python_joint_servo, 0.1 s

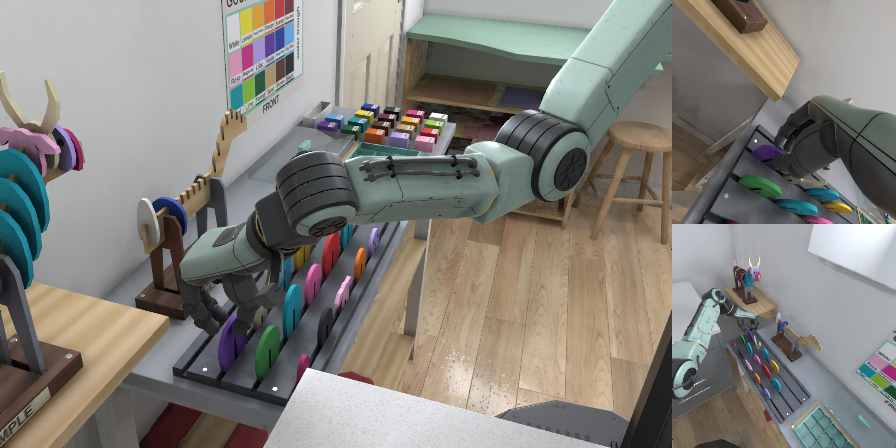R joints -48 38 64 -37 -85 47, 624 420 67, 2 -21 -98, 99 -9 4, 14, tips 19 39 149, 31 73 150, 8 73 150, -13 48 80. Torso joints 659. Base. Camera 343 1002 580, 21 -84 -50, -97 -26 3
arm.servo_j([-0.837, 0.656, 1.116, -0.654, -1.482, 0.827])
arm.gripper.move(0.014)
arm.move_thumb(0.019, 0.039, 0.149)
arm.move_index(0.031, 0.073, 0.150)
arm.move_middle(0.008, 0.073, 0.150)
arm.move_ring(-0.013, 0.048, 0.080)
torso.move(0.659)
base.move(0.000, 0.000, 0.000)

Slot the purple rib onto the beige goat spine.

arm.servo_j([-0.836, 0.655, 1.118, -0.652, -1.482, 0.825])
arm.gripper.move(0.012)
arm.move_thumb(0.019, 0.040, 0.149)
arm.move_index(0.031, 0.071, 0.150)
arm.move_middle(0.008, 0.071, 0.150)
arm.move_ring(-0.013, 0.048, 0.079)
